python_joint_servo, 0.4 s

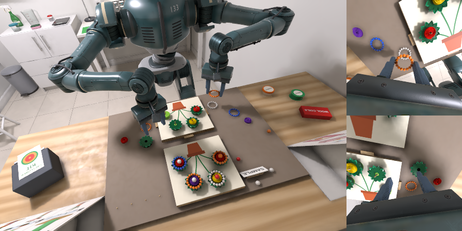R joints 78 32 -78 96 -99 96 39, 473 -123 90, 0 0 -100, 40 -92 0, 65. L joints 85 48 -87 123 -93 91 36, 368 159 100, 0 0 -100, -63 -77 0, 48. Torso joints 367. Base. Camera 875 -102 568, -67 9 -74, 23 97 -9
right.servo_j([1.362, 0.564, -1.368, 1.678, -1.733, 1.677, 0.675])
right.gripper.move(0.065)
left.servo_j([1.487, 0.831, -1.527, 2.149, -1.630, 1.586, 0.632])
left.gripper.move(0.048)
torso.move(0.367)
base.move(0.000, 0.000, 0.000)

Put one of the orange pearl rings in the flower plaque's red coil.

right.servo_j([1.322, 0.663, -1.377, 1.654, -1.760, 1.632, 0.594])
left.servo_j([1.502, 0.564, -1.511, 1.978, -1.616, 1.616, 0.777])
left.gripper.move(0.042)
